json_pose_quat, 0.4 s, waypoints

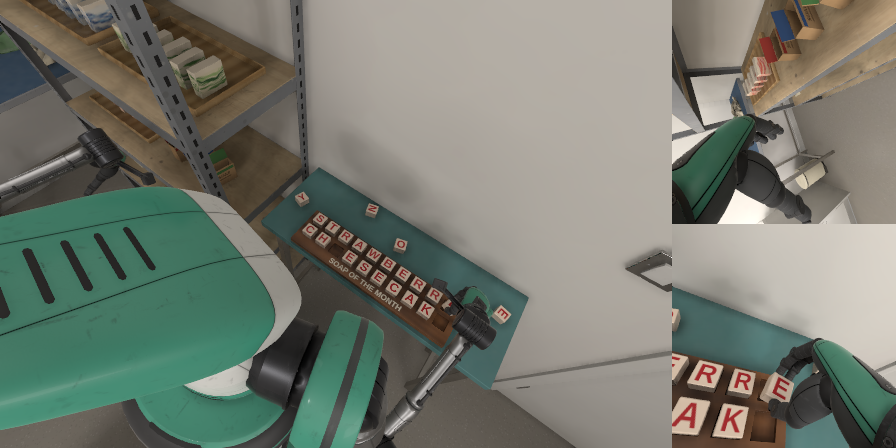R 335 -437 81, 11 14 -99, 85 -52 2, 31, tips 15 23 124, 23 70 125, 6 69 125, -9 40 58, -21 40 52. L 266 546 220, -43 57 -70, -90 -35 27, 96, tips 15 12 123, 21 -106 124, 4 -106 125, -13 -107 122, -28 -104 102. Base. Camera -18 -186 879, 50 14 -85, 35 -94 5
{"right": {"position": [0.335, -0.437, 0.081], "rotation": [0.033, -0.868, -0.490, -0.080], "gripper": 0.031, "thumb": [0.015, 0.023, 0.124], "index": [0.023, 0.070, 0.125], "middle": [0.006, 0.069, 0.125], "ring": [-0.009, 0.040, 0.058], "little": [-0.021, 0.040, 0.052]}, "left": {"position": [0.266, 0.546, 0.220], "rotation": [0.104, -0.730, 0.561, 0.376], "gripper": 0.096, "thumb": [0.015, 0.012, 0.123], "index": [0.021, -0.106, 0.124], "middle": [0.004, -0.106, 0.125], "ring": [-0.013, -0.107, 0.122], "little": [-0.028, -0.104, 0.102]}, "base": [0.000, 0.000, 0.000]}

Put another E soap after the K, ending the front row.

{"right": {"position": [0.300, -0.429, 0.067], "rotation": [0.045, -0.798, -0.596, -0.072], "gripper": 0.017, "thumb": [0.016, 0.037, 0.122], "index": [0.023, 0.062, 0.123], "middle": [0.006, 0.063, 0.123], "ring": [-0.009, 0.041, 0.058], "little": [-0.021, 0.042, 0.051]}, "left": {"position": [0.266, 0.546, 0.221]}}
